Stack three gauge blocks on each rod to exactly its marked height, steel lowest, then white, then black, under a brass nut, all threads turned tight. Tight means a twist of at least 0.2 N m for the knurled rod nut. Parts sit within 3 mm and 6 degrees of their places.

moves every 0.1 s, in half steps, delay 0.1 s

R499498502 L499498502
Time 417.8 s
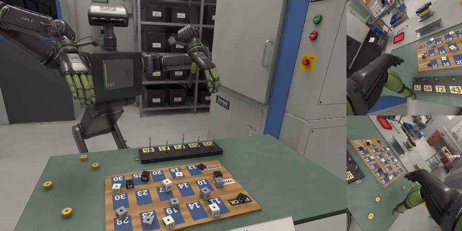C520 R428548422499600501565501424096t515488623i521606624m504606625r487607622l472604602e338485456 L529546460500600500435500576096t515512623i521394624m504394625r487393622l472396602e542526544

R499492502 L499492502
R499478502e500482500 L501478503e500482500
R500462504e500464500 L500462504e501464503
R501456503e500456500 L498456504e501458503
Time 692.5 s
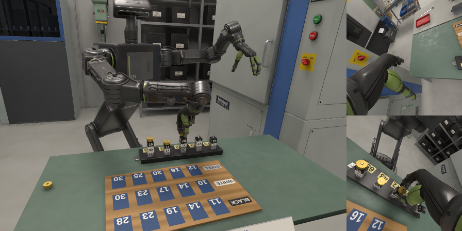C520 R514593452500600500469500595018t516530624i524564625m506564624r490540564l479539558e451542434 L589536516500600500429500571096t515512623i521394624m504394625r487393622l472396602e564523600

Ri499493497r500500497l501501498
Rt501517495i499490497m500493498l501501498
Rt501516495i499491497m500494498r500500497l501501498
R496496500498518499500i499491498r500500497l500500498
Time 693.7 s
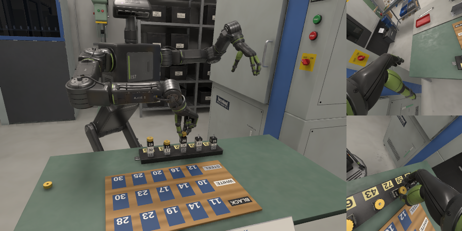C520 R513593453499600500571501571018t514531624i524564625m507564625r490541557l478541552e424544424 L589536516500600500429500571096t515512623i521394624m504394625r487393622l472396602e564523600

R497496501500582500500
R497496501498580499500
R497496501498582499500t504511497m500495498r500501500
R500496500498588499500
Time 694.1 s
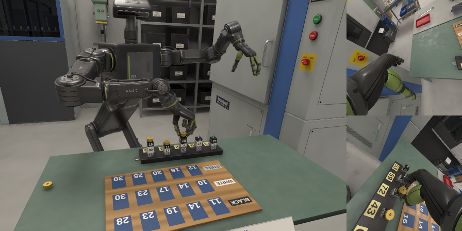C520 R513593453499600500600501510018t514531624i524564625m506564625r490542556l478542551e418543423 L589536516500600500429500571096t515512623i521394624m504394625r487393622l472396602e564523600

R500496500499594497500t504510497
R500496500499600497500
R500494500500604500500t502508498i499495499m500496499
R500494500498590499500t500503500i499498500m500499500
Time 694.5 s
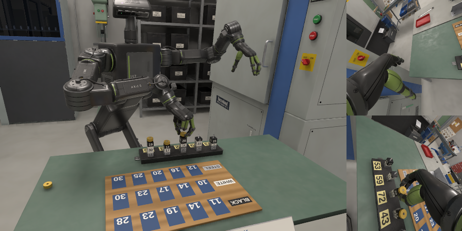C520 R513593453500600501587500450018t516530624i524564625m506564624r490543556l478542551e426548425 L589536516500600500429500571096t515512623i521394624m504394625r487393622l472396602e564523600

R500494500497564501500t500499500i500501500m500501500
R500494500497518501500t500498500i500503500m500503500
R498496499497470501500t501496500i500506500m500505500
R496500498499428502500t500493500i500507500m500508500r500498504l500500502
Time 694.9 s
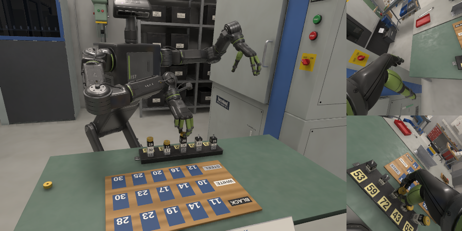C520 R514593453500600500557500418022t515528625i524565625m506565625r490543556l478542551e437551429 L589537516500600500429500571096t515512623i521394624m504394625r487393622l472396602e564523600

R495500497499402502500m500505501r500499504l501498505e422474473
R496498498500398500500t500496500r500497504l500499503
R496498500500402500500t500499500r500499505l501498505e444462482
R497500501500408500500r500499505l500499504
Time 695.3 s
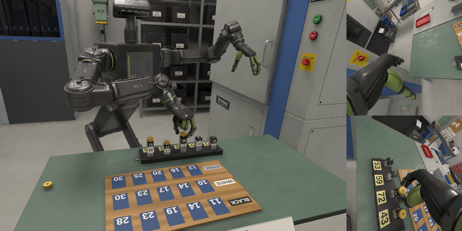C520 R513593453499600500595501468035t515522625i524572625m506572625r490541560l479540555e423547424 L589536516500600500429500571096t515512623i521394624m504394625r487393622l472396602e564523600

R498498499500416500500
R498498499503420499500r500500502
R498496499503420499500r500500501l500500501
R498496499501418498500r500500501
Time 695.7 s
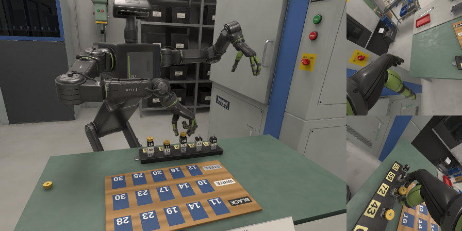C520 R513593453499600500592501538035t515522625i524572625m506572626r490540565l478539559e420542423 L589536516500600500429500571096t515512623i521394624m504394625r487393622l472396602e564523600

R497498501500414500500t500506500i500495500m500494500
R497498501500404500500
R499498502500394500500i500495500m500494500
R500498500500390500500t500505500i500495500m500495500
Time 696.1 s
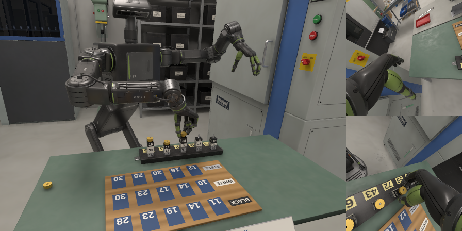C520 R513593452499600500557501582027t515525625i524568625m506568626r490540566l478539559e428544425 L589536516500600500429500571096t515512623i521394624m504394625r487393622l472396602e564523600

R500498500500392500500t500503499i499499500m500498499
R497498501500412500500t501509498i499497499m500495498r500500498l501500499
R496498500500440500500t501515496i499494498m500493497r500500497l501500497
R496498500498488499500t501517495i499493498m500493497e509494504
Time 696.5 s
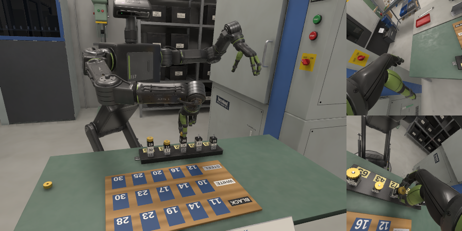C520 R514593453500600500484499599021t516529624i523565625m506564625r490540566l478539559e448543432 L590537516500600500429500571096t515512623i521394624m504394625r487393622l472396602e564523600

R496498500498536499500t500517494m500493497r500500497
R494498499498576499500i499493498m499492497r500500497l500500498
R496498500500600500500t501515495l501500498e407508463
R496498500500610500500t502515496r500500497l501501498
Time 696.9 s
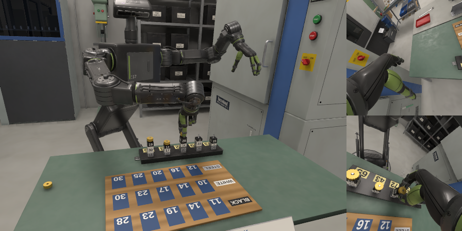C520 R513593452500600500503500600018t514531624i523563625m506563625r490540562l479539556e443544429 L589536516500600500429500571096t515512623i521394624m504394625r487393622l472396602e564523600

R496498500500610500500m500492497l500501498
R497498501501602498500t502514496r500501497l500500498
R497498501499590497500i499494499l500500498e444480486
R497498501499584497500t502513497i499495499m500493498l500501498
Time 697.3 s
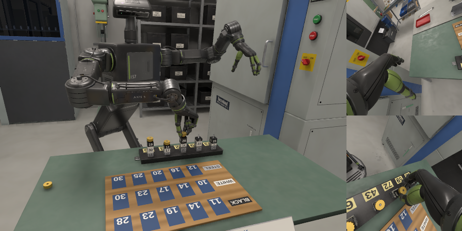C520 R513593453499600500573501568018t514531624i524563625m506563625r490540559l479540553e424544424 L589536516500600500429500571096t515512623i521394624m504394625r487393622l472396602e564523600

R497498501501580498500t502512497r499501499e476510499
R497498501501580498500t502511497r499501499e490534506
R498500499500586500500t502510497i499496499m500494498l500501499
R498498499500592500500t502508498m500495498r500501499
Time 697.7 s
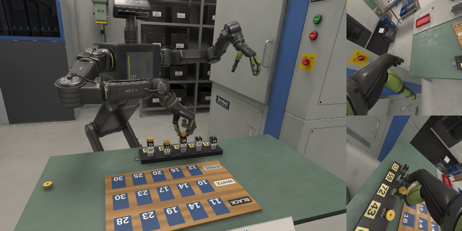C520 R513593453500600500599500514018t514530624i524564625m506564625r490541557l478541552e418545423 L589537516500600500429500571096t515512623i521394624m504394625r487393622l472396602e564523600

R498498499499598497500t501507498i499497499
R500498500499604497500r500502499
R500498500501602498500t500505499i500498499m500497499r500501500
R498498499500584500500t500502500i500499500m500499500r500499500
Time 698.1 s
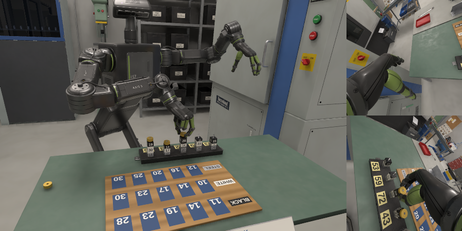C520 R513593453500600500578500438019t515530624i523564625m506563625r490543556l478542551e431552428 L589536516500600500429500571096t515512623i521394624m504394625r487393622l472396602e564523600

R497496501500552500500t500499500i500502500m500502500
R497498501500502500500t501497500i500504500m500504500r500499500
R498498499499454502500t501494500i500507500m500507500r500500501l500499501
R496498498499418502500t501493500m500507500r500499502l500498504e434474472
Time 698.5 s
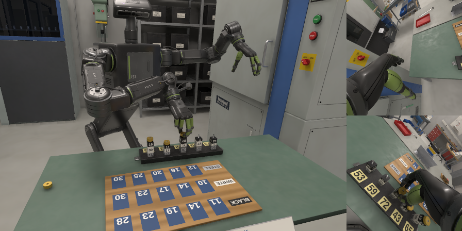C520 R514593453500600500558500419022t515528625i523565625m506566625r490541556l478542551e436554430 L590537516500600500429500571096t515512623i521394624m504394625r487393622l472396602e564523600

R496498498500400500500t500495500r500499506l500499503
R496498500500398500500m500502500r500499504l501498505
R497498501500402500500i500501500l501500503e449462482
R498498499500410500500r500501504l500500503
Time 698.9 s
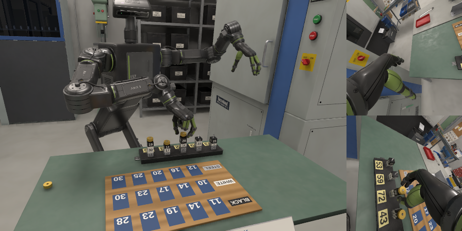C520 R513593453499600499596501473035t515522625i524571625m506572625r490540561l478540554e422549425 L589536516500600500429500571096t515512623i521394624m504394625r487393622l472396602e564523600

R498496499503416499500l500500503
R498496499503416499500l500500502
R498496499501416498500r500500502
R498498499501418498500l501500501
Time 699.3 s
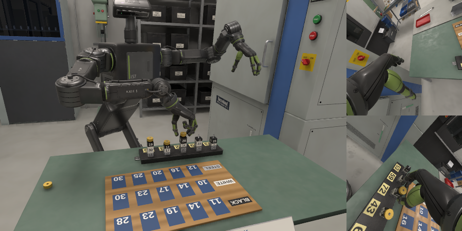C520 R513593453499600500593501537036t515521625i524572625m506572625r490541564l478540558e419543423 L589536516500600500429500571096t515512623i521394624m504394625r487393622l472396602e564523600

R497498501501412498500t500506500i500496500m500495500r500499501l501499501
R497498501500400500500
R499498502500392500500i500496500m500495500e591496524
R500498500500388500500t500505500i500496500m500495500
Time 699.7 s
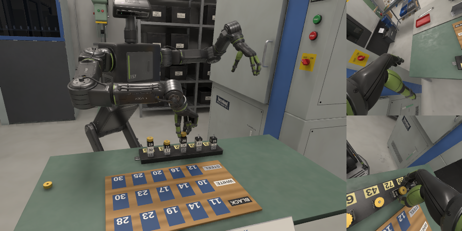C520 R513593452500600500550500587029t515525625i524569625m506569625r490540566l479539560e430545425 L589536516500600500429500571096t515512623i521394624m504394625r487393622l472396602e564523600

R500498500500398500500t500504500i500496500m500495500
R499498502500422500500i500496500
R497498501498448499500t500505499i500499500m500498499
R496498500498476499500t500513496i499496499m500496498r500500497l500500498
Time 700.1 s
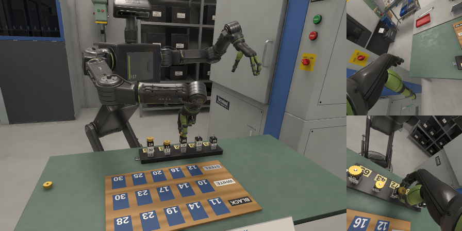C520 R514593453500600501480499598021t516528625i524565625m506564626r490540566l479539560e449543432 L590537516500600500429500571096t515512623i521394624m504394625r487393622l472396602e564523600

Rt500516495i499495498m500495497
Rt500513496i499496499r500500497l501500497
Rt500513497i500495499m500493498r500500497l501501497
R497496501498510499500t500514496r500500497
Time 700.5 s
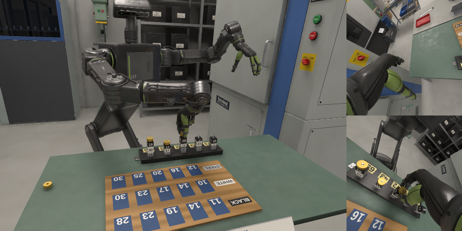C520 R514593452500600501469499595018t516530624i523564625m506563625r490540563l479539557e451543434 L589536516500600500429500571096t515512623i521394624m504394625r487393622l472396602e564523600

R496496500498532499500r500500497l500500498e477498484
R496496500500560500500t500512497m500494498r500500497l500500498
R496498500500588500500t501510497i499497499m500495498l500500498
R496498500500604500500t502508498i499498499m500496498r500501497l500501498e406510465
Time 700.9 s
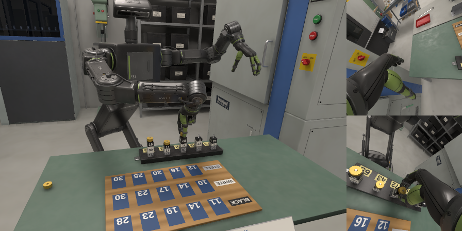C520 R513593453500600500493500600018t514530624i524563625m506563626r490540560l479539554e445543431 L589536516500600500429500571096t515512623i521394624m504394625r487393622l472396602e564523600

R496498498500610500500t502507498i499499499
R498498499501606498500t502506499m500496499l500501499
R497496501499596497500t502507498i499497499m500495498r499502500
R497496501499588497500t501510497i499495499m500494498r499502500l500501499e452478488
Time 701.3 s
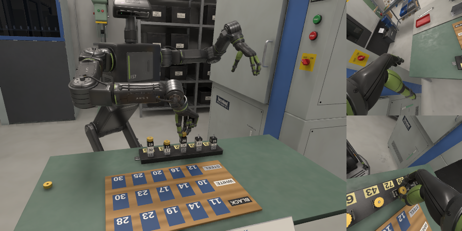C520 R513593453499600500565501576019t515530624i524564625m506564625r491541557l479540552e426544424 L589536516500600500429500571096t515512623i521394624m504394625r487393622l472396602e564523600

R497498501501582498500m500493497r499501499e470490494
R497498501501580498500t502511497r500501499e483520503
R498498499500580500500e496534507
R498498499500588500500r500501499
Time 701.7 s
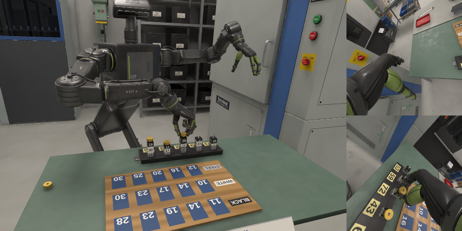C520 R513593453500600500599500516018t515531624i523564625m506564625r490543557l478541551e418546423 L589536516500600500429500571096t515512623i521394624m504394625r487393622l472396602e564523600

R498498499501594498500
R498498499499600497500
R500496500500608500500
R500496500500596500500t500505499i500498499m500497499
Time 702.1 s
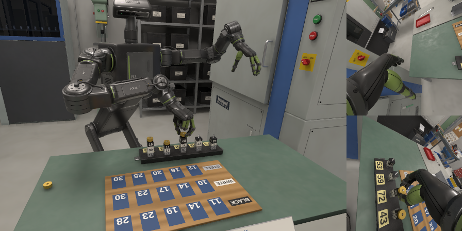C520 R513593453500600500590500456018t516531624i523564625m506564625r490543556l478541551e424551425 L589536516500600500429500571096t515512623i521394624m504394625r487393622l472396602e564523600

R500496500498574499500t499500500i500501500m500501500
R498496499498532499500t500498500i500503500m500503500
R496498498500482500500t501496500i500505500m500505500e487488491
R496498498499438502500t501493500i500507500m500507500r500498502l500499502
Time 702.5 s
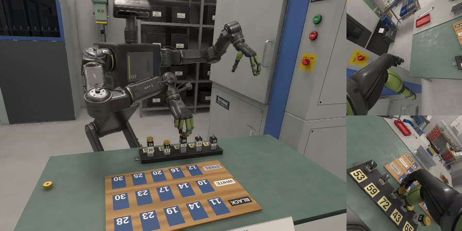C520 R514593453500600500556499417022t515528625i524565625m506565625r490543556l478541551e437555431 L589537516500600500429500571096t515512623i521394624m504394625r487393622l472396602e564523600

R496500498501408503500t500493499i500505500r500498504l501497503
R496500498502398501500t499496500m500503500r500498507l500498505e424470474
R496498498500400500500
R497498501500406500500r500500503l500500502e461462485
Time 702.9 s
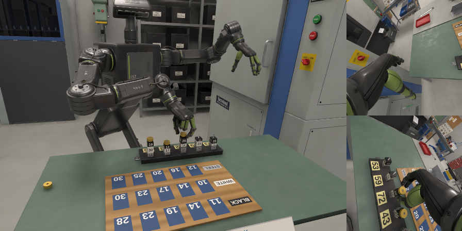C520 R513593453499600500593501462035t515522624i524572625m506572625r490541560l479539554e423550425 L589536516500600500429500571096t515512623i521394624m504394625r487393622l472396602e564523600

R497498501503412499500r500500502l501500502
R498496499503416499500r500500502
R498496499501416498500r500500502
R500496500501416498500r500500502l500500502
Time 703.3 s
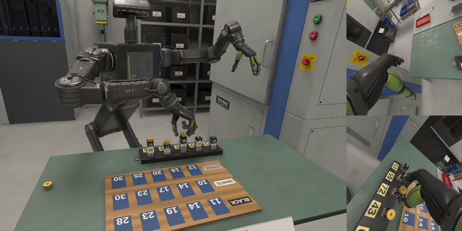C520 R513593453499600500596501528035t515521625i524572625m506572625r490541564l479539557e418544423 L589536516500600500429500571096t515512623i521394624m504394625r487393622l472396602e564523600

R500496500501414498500t500506500i500497500m500495500
R497498501500404500500i500491500r500499501
R497498501500394500500i500496501m500495500
R500498500500390500500t500505500i500496500m500495500
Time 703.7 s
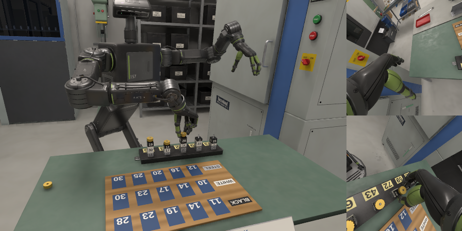C520 R513593452499600499558501581028t515525625i524569625m506568625r490541566l478539559e428545425 L589536516500600500429500571096t515512623i521394624m504394625r487393622l472396602e564523600

R500498500500390500500t500502500i500501500m500499500e602484537
R497498501500410500500t501508498i500496499m500497499r500500499l501500499
R497496501500436500500t501514495i499493498m500494497r500500497l501500497
R496498500500484500500t502519494i499491498m500492497
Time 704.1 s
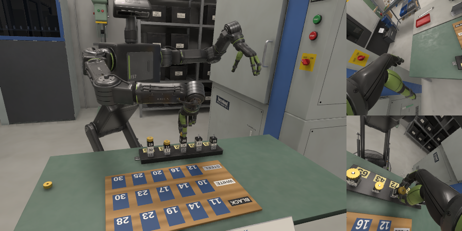C520 R513593452500600500480500598020t516530624i524565625m506565625r490540566l479539559e450543433 L590537516500600500429500571096t515512623i521394624m504394625r487393622l472396602e564523600

R496498500498532499500t501517494i499493498r500500497
R496498500498572499500t501518494i499492498m500492497r500500497l501500497e437508469
R496498500498598499500
R496498500500610500500t502517495r500500497
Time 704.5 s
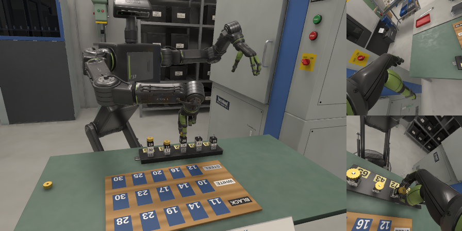C520 R513593452500600500501500600018t515531624i524563625m506564625r490540562l479539556e443544430 L589536516500600500429500571096t515512623i521394624m504394625r487393622l472396602e564523600

R496498500501610498500t502516495i499493498r500500497l500500498
R497496501501600498500t503515495i499494498m499493497e423488480
R498498499501590498500t503514496m499493498r500501497l500501498
R498498499499584497500t503513497
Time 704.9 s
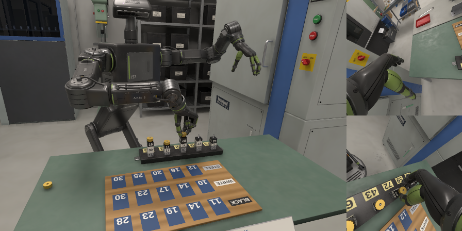C520 R513593453499600500572501570018t514531624i524563625m506564625r490540559l479539553e424544424 L589536516500600500429500571096t515512623i521394624m504394625r487393622l472396602e564523600

R498498499498582499500e475500497
R498498499500582500500m500494498r499501499l500501499
R498498499501584498500t501511497i498494499
R498498499501588498500t501510497i499495499m500495498r499501499
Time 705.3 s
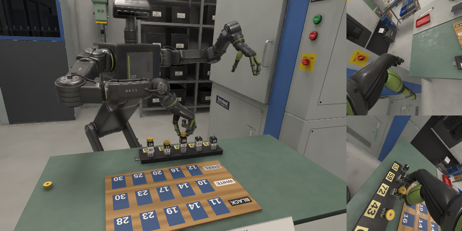C520 R513593453499600500600501508018t516531624i524564625m506564625r490541557l479540551e419544423 L589536516500600500429500571096t515512623i521394624m504394625r487393622l472396602e564523600

R500498500501592498500t501509497r500502499l500501500
R500498500500600500500t501508497m500496498
R500498500500604500500t501506498i499497499m500497499
R498496499498590499500t500502500i499499500m500499500r500499500
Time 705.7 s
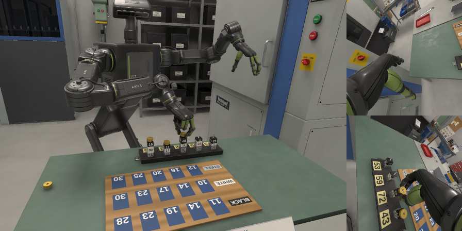C520 R513593453499600500586501449018t515530624i524564625m506564625r490542556l478541551e426548425 L589536516500600500429500571096t515512623i521394624m504394625r487393622l472396602e564523600

R498496499498560499500t500500501i500502500m500501500l500499500
R498498499500512500500t500498500i500504500m500503500
R496498498500464500500t501497500i500506500m500506500e469484485
R496498498499424502500t501493499i500507500m500508500r500499504l501498502
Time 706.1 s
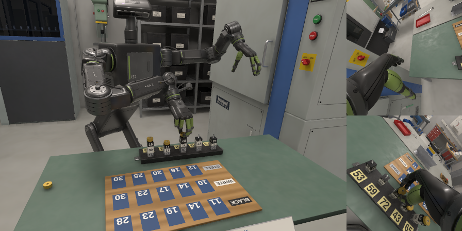C520 R514593453500600500557500418022t515528625i524565625m506565625r490541556l478541551e436552429 L589537516500600500429500571096t515512623i521394624m504394625r487393622l472396602e564523600

R496500498499402502500t500492499m500505500l501499505
R496500500500398500500t500496500r500499507l501499505e426470477
R496498500500402500500e449456482
R497496501502408501500r500500504
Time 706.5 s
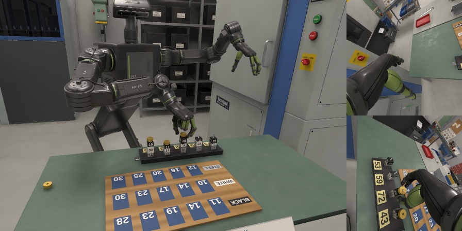C520 R513593453499600499597501478036t515521624i524572625m506572625r490540562l479539556e420544423 L589536516500600500429500571096t515512623i521394624m504394625r487393622l472396602e564523600

R498496499503414499500r500500502l500500502
R498496499501418498500r500500502
R498496499501420498500l500500502
R500496500503418499500r500500501l500500502
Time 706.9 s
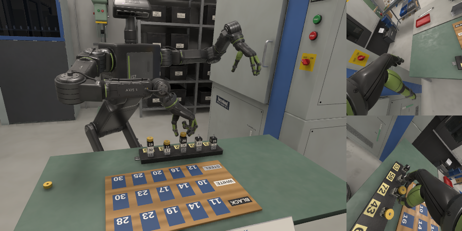C520 R513593453499600499594501533035t515521624i524572625m506572625r490540565l479539558e419541422 L589536516500600500429500571096t515512623i521394624m504394625r487393622l472396602e564523600

R499498502501414498500t500505500i500495500m500494500
R497498501500404500500m500491500
R497498501500394500500t500505500m500496500
R499498502500390500500t500504500i500495500m500496500
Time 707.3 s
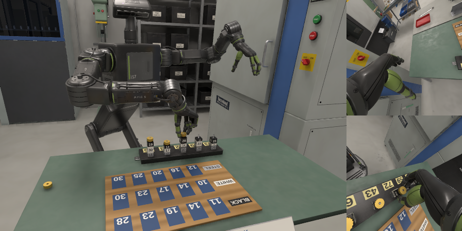C520 R513593452499600499555501583028t515525624i524569625m506567625r490540566l478539560e429543424 L589536516500600500429500571096t515512623i521394624m504394625r487393622l472396602e564523600

R497498501500394500500t500504500m501501500
R498498499500414500500t500501500i499500500m500499500
R498498499500438500500t500507498i499498499m500496499r500500499l501500499
R497498501498468499500t501514495i499494498m500492497r500500497l501500497
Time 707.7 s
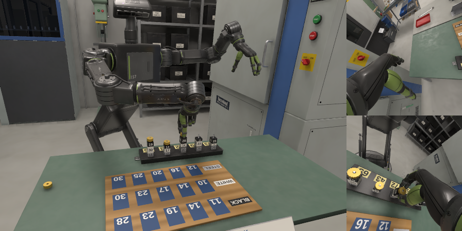C520 R513593453500600501483499599022t516528625i524565625m506566625r490540566l478539560e448543432 L589537516500600500429500571096t515512623i521394624m504394625r487393622l472396602e564523600

R496498500t501519494i499491498m500491497
Rm500492497r500500497
Rt501518494m500492497r500500497l501500498
R497498501500506500500l501501498
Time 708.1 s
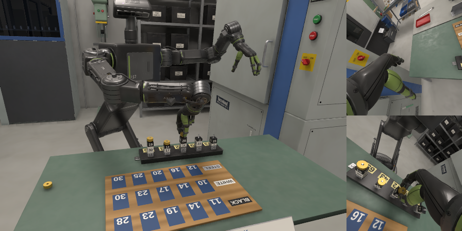C520 R513593453500600500470500595018t516530624i523563625m506564625r490540563l479539557e451543434 L589536516500600500429500571096t515512623i521394624m504394625r487393622l472396602e564523600

R496498498500524500500t501517495r500500497l501501498e483498489
R496498498500550500500t501516495i499494498r500500497l500500498
R496498498498580499500t502515496l500500498
R496498500498602499500t502513496i499495498m499493497r500501497l500500498e407510463
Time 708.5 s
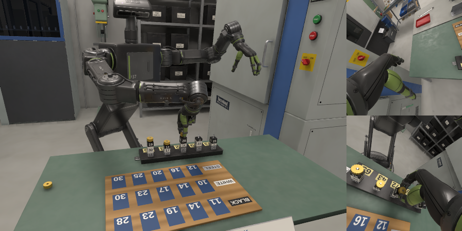C520 R513593452500600500488500599018t515531624i523563625m507564625r490540560l479540554e447543431 L589536516500600500429500571096t515512623i521394624m504394625r487393622l472396602e564523600

R496498498500610500500m499493498l500501498
R496500498501610498500t502512497
R498498499501600498500r499501499l500501499e427490482
R498498499501590498500t502513496i499493498m500492497r499501499
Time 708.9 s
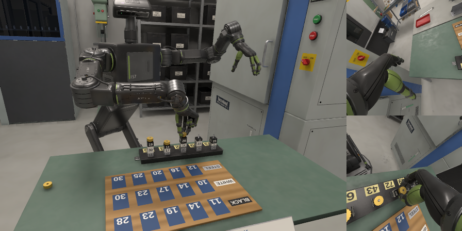C520 R513593453499600499561501579018t515531624i523564625m506564625r491541557l479541552e427544424 L589536516500600500429500571096t515512623i521394624m504394625r487393622l472396602e564523600

R498498499499584497500
R497500501499580497500e476510499
R498500499500580500500r500502499l500501499e488534505
R498498499500584500500
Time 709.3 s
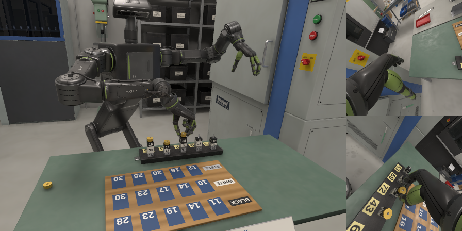C520 R513593453500600499596500527018t516531624i524564625m506564625r490541556l478541551e418543423 L589536516500600500429500571096t515512623i521394624m504394625r487393622l472396602e564523600

R498498499501592498500
R500498500501598498500
R501498498501606498500
R501498498498602499500t501508498i499496499m500496498
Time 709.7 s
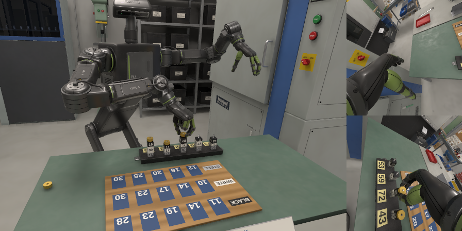C520 R513593453500600500592501461018t516531624i524564625m506564625r490543555l478542551e423550425 L589536516500600500429500571096t515512623i521394624m504394625r487393622l472396602e564523600

R498498499498582499500t500502500i500499500m500499500
R498498499500546500500t500499500i500503500m500502500e543506517
R498498499500496500500t500497500i500505500m500504500
R498498499499450502500t501494500i500508500m500508500r500499501l500499501
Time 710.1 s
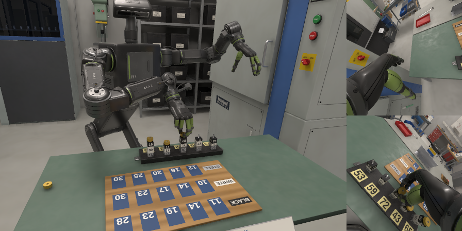C520 R514593453500600500556500417020t515528624i524564625m506564625r490543555l478542551e437554430 L589537516500600500429500571096t515512623i521394624m504394625r487393622l472396602e564523600

R496498498499416502500t500494500i500505501r500499502l501497503
R496498498500400500500r500499505l500499504e422472473
R496498500500400500500i500501500r500499504l501498504
R497498501500402500500r500498506l501499506e455458482
